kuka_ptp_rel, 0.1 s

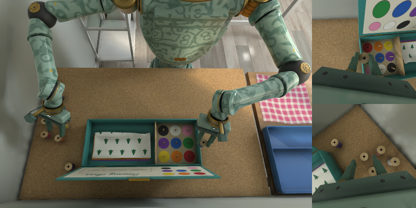R joints 64 81 -66 99 -141 67 33, 526 -538 83, 48 -23 -85, -42 -91 1, 48. L joints 87 27 -83 100 -151 91 29, 580 60 121, 45 -15 -88, -31 -95 0, 29. Torso joints 275. Base. Camera 706 -149 842, -37 3 -93, 1 100 3

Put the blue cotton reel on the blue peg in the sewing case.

R: PTP_REL {A1 -0.19, A2 -0.19, A3 -0.13, A4 -0.19, A5 -0.13, A6 -0.21, A7 0.18}
L: PTP_REL {A1 -0.13, A2 -1.16, A3 -0.80, A4 -0.03, A5 -0.02, A6 -0.34, A7 1.47}
L: GRIP(23.4)
SET_torso({t1 1.9})
